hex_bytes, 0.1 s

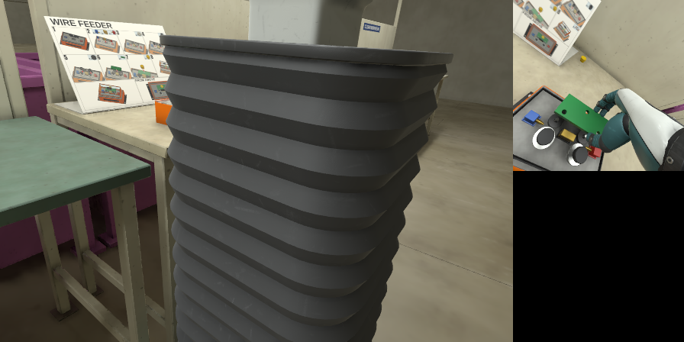R 22 78 1308, 0 100 -1, -80 1 60, 41, tips 16 18 125, 23 74 126, 6 73 125, -10 42 56, -22 42 51. Base. Camera 1089, 2 38 92, 100 -6 0

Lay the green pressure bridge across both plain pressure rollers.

800800800800800800BB9800800800800800800800800800800800800800800800800800800
